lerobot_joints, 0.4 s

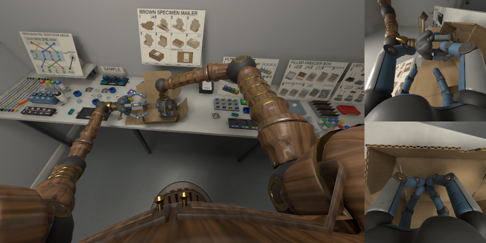R joints 14 87 -114 84 89 -65 28, 690 29 15, 0 0 -100, 74 68 0, 10, tips 0 -15 173, 16 0 173, -1 15 173, -15 0 173. L joints 52 43 -68 67 132 -87 -48, 700 169 146, -6 -100 4, -72 2 -70, 92, tips 0 64 182, 47 0 180, 0 -47 180, -47 0 181. Torso joints 381. Base. Head -8 56. Camera 106 -8 764, 56 -8 -83, -14 -99 0
{"right_j1.pos": 14.2, "right_j2.pos": 87.3, "right_j3.pos": -114.2, "right_j4.pos": 84.1, "right_j5.pos": 89.3, "right_j6.pos": -65.5, "right_j7.pos": 28.1, "right_grip.pos": 5, "right_thumb_x.pos": 0.0, "right_thumb_y.pos": -14.5, "right_thumb_z.pos": 172.9, "right_index_x.pos": 15.7, "right_index_y.pos": -0.2, "right_index_z.pos": 173.4, "right_middle_x.pos": -0.5, "right_middle_y.pos": 15.5, "right_middle_z.pos": 173.5, "right_ring_x.pos": -15.4, "right_ring_y.pos": -0.1, "right_ring_z.pos": 173.5, "left_j1.pos": 52.2, "left_j2.pos": 43.3, "left_j3.pos": -68.4, "left_j4.pos": 66.6, "left_j5.pos": 132.1, "left_j6.pos": -87.4, "left_j7.pos": -47.9, "left_grip.pos": 47, "left_thumb_x.pos": 0.0, "left_thumb_y.pos": 64.0, "left_thumb_z.pos": 181.6, "left_index_x.pos": 47.3, "left_index_y.pos": 0.3, "left_index_z.pos": 180.2, "left_middle_x.pos": -0.1, "left_middle_y.pos": -47.4, "left_middle_z.pos": 180.2, "left_ring_x.pos": -46.7, "left_ring_y.pos": -0.3, "left_ring_z.pos": 180.6, "t1.pos": 380.6, "forward.pos": 0.0, "left.pos": 0.0, "turn_left.pos": 0.0, "pan.pos": -7.9, "tilt.pos": 55.5}

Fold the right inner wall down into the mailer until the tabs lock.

{"right_j1.pos": 14.0, "right_j2.pos": 86.4, "right_j3.pos": -114.8, "right_j4.pos": 83.2, "right_j5.pos": 89.1, "right_j6.pos": -65.0, "right_j7.pos": 27.6, "right_grip.pos": 15, "right_thumb_x.pos": 0.0, "right_thumb_y.pos": -24.3, "right_thumb_z.pos": 178.8, "right_index_x.pos": 24.4, "right_index_y.pos": -0.3, "right_index_z.pos": 178.2, "right_middle_x.pos": -0.1, "right_middle_y.pos": 24.5, "right_middle_z.pos": 178.3, "right_ring_x.pos": -24.4, "right_ring_y.pos": 0.3, "right_ring_z.pos": 178.3, "left_j1.pos": 52.0, "left_j2.pos": 44.6, "left_j3.pos": -69.4, "left_j4.pos": 67.4, "left_j5.pos": 129.3, "left_j6.pos": -86.2, "left_j7.pos": -47.4, "left_grip.pos": 61, "left_thumb_x.pos": 0.0, "left_thumb_y.pos": 71.5, "left_thumb_z.pos": 176.4, "left_index_x.pos": 68.2, "left_index_y.pos": 0.3, "left_index_z.pos": 179.0, "left_middle_x.pos": -0.1, "left_middle_y.pos": -68.0, "left_middle_z.pos": 179.1, "left_ring_x.pos": -80.5, "left_ring_y.pos": 0.0, "left_ring_z.pos": 176.9, "t1.pos": 379.4, "forward.pos": 0.1, "left.pos": -0.1, "turn_left.pos": 0.0, "pan.pos": -7.9, "tilt.pos": 55.5}
